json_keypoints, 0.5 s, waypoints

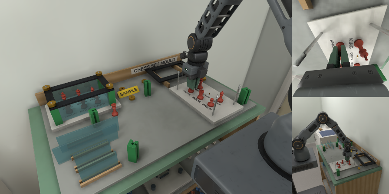R 495 -104 65, 0 1 -100, 1 -100 -1, 8. Base. Camera 11 418 495, 70 -41 -58, -52 -85 -1
{"arm": {"points": [494.7, -105.6, 184.6, 494.7, -89.9, 64.8, 494.9, -117.8, 64.4]}, "base": [0.0, 0.0, 0.000]}

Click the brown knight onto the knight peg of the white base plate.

{"arm": {"points": [495.7, -105.6, 168.1, 496.3, -94.0, 48.3, 496.5, -114.0, 48.0]}}
